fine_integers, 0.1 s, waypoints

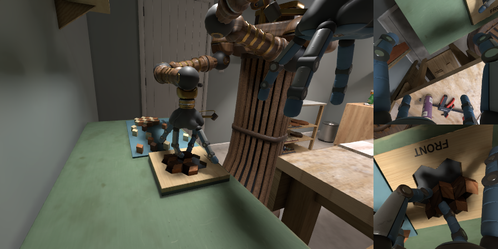R 646 141 70, 0 1 -100, 96 27 0, 26, tips 0 -23 179, 135 0 167, 0 23 179, -137 0 165. L 633 529 334, 0 0 -100, 0 -100 0, 195, tips 0 110 179, 110 0 179, 0 -110 179, -110 0 179. Base. Camera 1018 635 377, -58 -76 -30, -80 59 4
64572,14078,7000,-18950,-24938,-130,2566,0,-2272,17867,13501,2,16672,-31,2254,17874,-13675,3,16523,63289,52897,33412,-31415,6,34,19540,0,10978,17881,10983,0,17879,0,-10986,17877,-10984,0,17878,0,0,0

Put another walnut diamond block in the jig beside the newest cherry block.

64775,14390,5009,-18951,-24943,-143,1130,0,-2041,17767,14001,2,16272,-31,1966,17703,-13719,2,16444,63277,52949,33376,-31406,5,19,19540,0,10979,17881,10986,0,17877,0,-10986,17877,-10986,0,17877,47,20,1
